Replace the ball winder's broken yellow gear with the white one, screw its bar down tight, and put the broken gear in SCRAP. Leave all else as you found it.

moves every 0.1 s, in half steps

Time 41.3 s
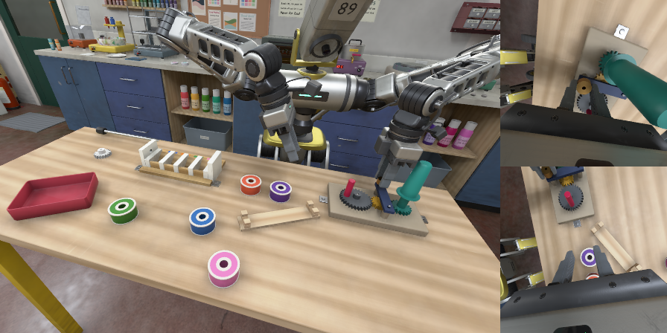C534 R530569364543590489475500403036e453512418 L589587365500600500484500401026e651514398

hold
hold
L497490506
L496484512500504500500
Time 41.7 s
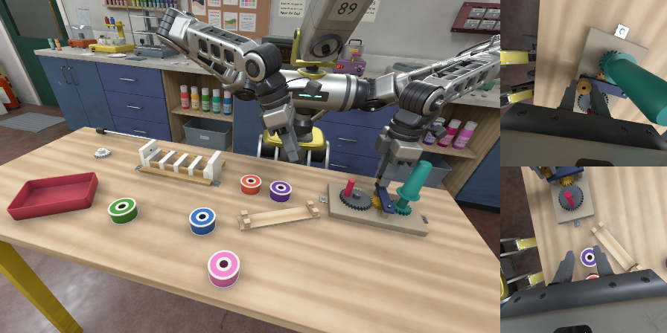C534 R530569364543590489475500403036e453512418 L589586365500600500483500401026e651514398

L493486519500514500500
L490494527500528500500
L484498544500542500500
L478502560500554500500
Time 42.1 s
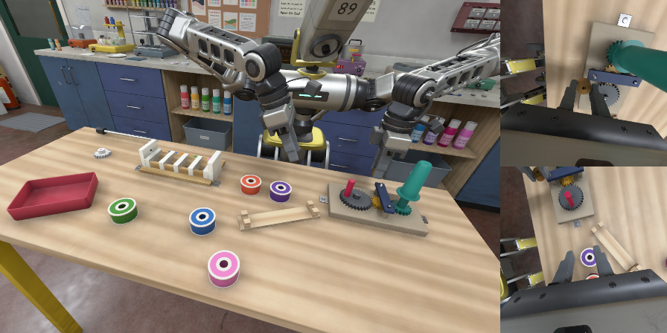C534 R530569364543590489475500403036e453512418 L587584372500600500464500407026e651513400

L478516560500560500500
L484532548500560500500e498516486
L490544531502552500500
L494546515502542500500
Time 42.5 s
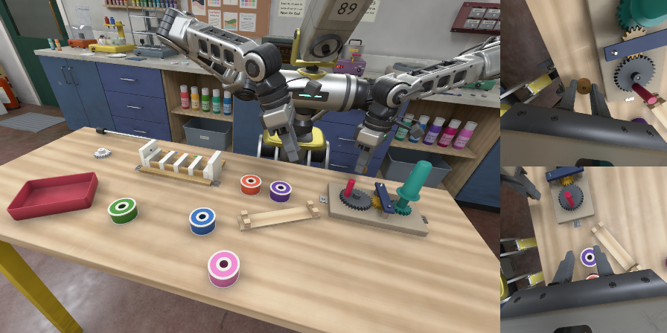C534 R530569364543590489475500403036e453512418 L583590382500600500428500430026e651516397

L497540508500534500500
L497530506500528500500
L499528504500516500500
L500528502
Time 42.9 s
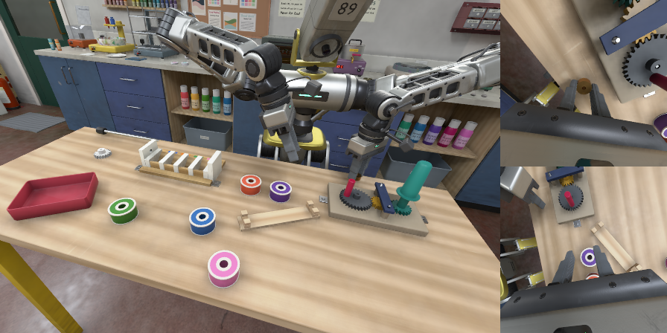C534 R530569364543590489475500403036e453512418 L583598384500600500415500447026e650519394

L500522500
L500516500500498500515
hold
hold
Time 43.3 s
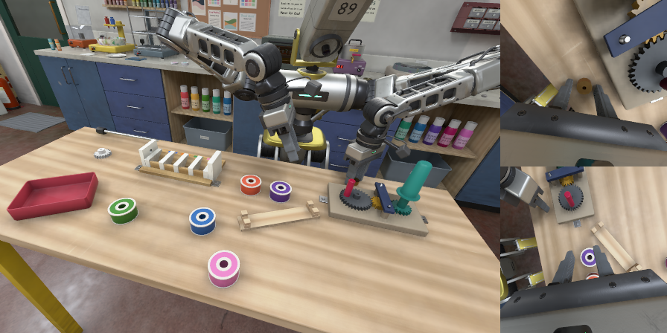C534 R530569364543590489475500403036e453512418 L583602384500600500416501446041e649520393

hold
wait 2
L500486498500512500500
L501468494500524500497
L503448490500540500500
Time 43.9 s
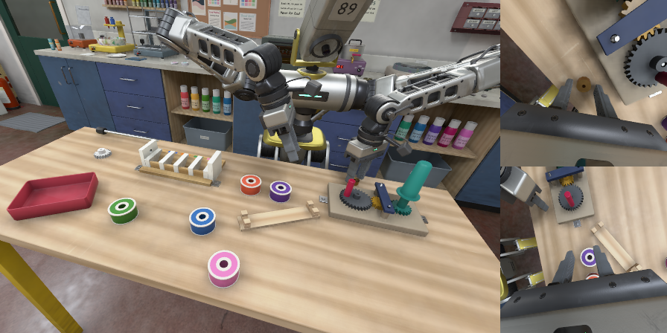C534 R530569364543590489475500403036e453512418 L583599383500600500411501454041e650519394

L508434483500554500500e522498519
L514442466500562500500e523508513
L520460450500564500500e518514504
L521480448500556500500
